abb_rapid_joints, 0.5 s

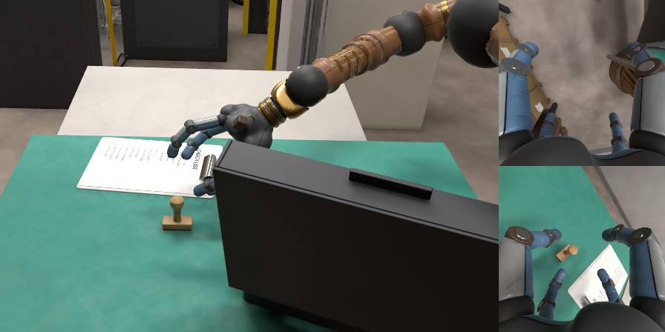R joints 32 56 -84 88 17 -55 141, 921 -44 142, 78 18 -60, 23 -97 0, 108, tips 0 -64 179, 64 0 179, 0 64 179, -64 0 179. L joints -7 92 90 123 -87 -93 3, 420 613 278, 10 -3 -99, 47 -88 7, 195, tips 0 110 179, 110 0 179, 0 -110 179, -110 0 179. Torso joints 404. Camera 885 917 814, -6 -82 -56, -100 4 5
T_ROB_R: MoveAbsJ [32.1,55.9,-83.5,87.9,17.3,-55.1,140.6], vmax, fine, tool0;
T_ROB_R: g_MoveTo 108.0;
T_ROB_R: Set_thumb [0.0,-64.0,178.9];
T_ROB_R: Set_index [63.6,0.0,178.9];
T_ROB_R: Set_middle [0.0,63.6,178.9];
T_ROB_R: Set_ring [-63.6,0.0,178.9];
T_ROB_L: MoveAbsJ [-6.6,91.9,90.5,122.6,-86.7,-92.6,2.5], vmax, fine, tool0;
T_ROB_L: g_MoveTo 195.4;
T_ROB_L: Set_thumb [0.0,109.8,178.8];
T_ROB_L: Set_index [109.9,0.0,178.8];
T_ROB_L: Set_middle [0.0,-109.9,178.8];
T_ROB_L: Set_ring [-109.9,0.0,178.8];
Set_torso [403.6];

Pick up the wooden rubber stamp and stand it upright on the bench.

T_ROB_R: MoveAbsJ [30.8,55.2,-84.1,84.5,16.2,-52.3,141.3], vmax, fine, tool0;
T_ROB_R: g_MoveTo 66.4;
T_ROB_R: Set_thumb [0.0,-41.3,179.0];
T_ROB_R: Set_index [41.8,0.0,179.0];
T_ROB_R: Set_middle [0.0,41.8,179.0];
T_ROB_R: Set_ring [-41.7,0.0,179.0];
